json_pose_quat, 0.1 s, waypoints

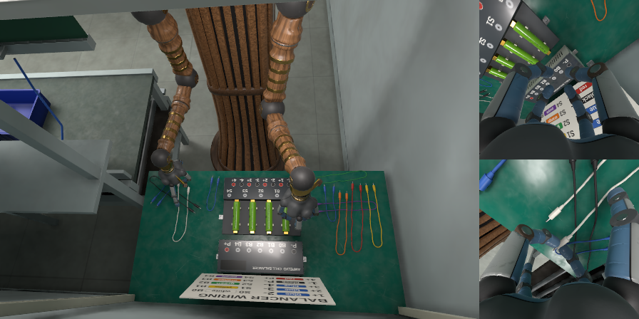R 459 -310 47, 6 0 -100, 7 -100 0, 4, tips 0 -11 162, 118 0 177, 0 13 162, -116 0 177. L 671 270 267, 25 0 -97, 0 100 0, 40, tips 0 30 179, 30 0 178, 0 -30 178, -29 0 178. Base. Camera 927 174 1466, -39 -11 -92, -5 99 -10
{"right": {"position": [0.459, -0.310, 0.047], "rotation": [0.001, -0.999, -0.034, -0.032], "gripper": 0.004, "thumb": [0.000, -0.011, 0.162], "index": [0.118, 0.000, 0.177], "middle": [0.000, 0.013, 0.162], "ring": [-0.116, 0.000, 0.177]}, "left": {"position": [0.671, 0.270, 0.267], "rotation": [0.124, 0.000, 0.992, 0.002], "gripper": 0.040, "thumb": [0.000, 0.030, 0.179], "index": [0.030, 0.000, 0.178], "middle": [0.000, -0.030, 0.178], "ring": [-0.029, 0.000, 0.178]}, "base": [0.000, 0.000, 0.000]}

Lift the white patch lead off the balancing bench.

{"right": {"position": [0.473, -0.302, 0.083], "rotation": [0.018, -0.992, -0.107, -0.067], "gripper": 0.000, "thumb": [0.000, 0.000, 0.153], "middle": [0.000, -0.006, 0.147]}, "left": {"position": [0.661, 0.250, 0.263], "rotation": [0.123, -0.002, 0.992, 0.003], "gripper": 0.058, "thumb": [0.000, 0.040, 0.179], "index": [0.040, 0.000, 0.178], "middle": [0.000, -0.040, 0.178], "ring": [-0.040, 0.000, 0.178]}}
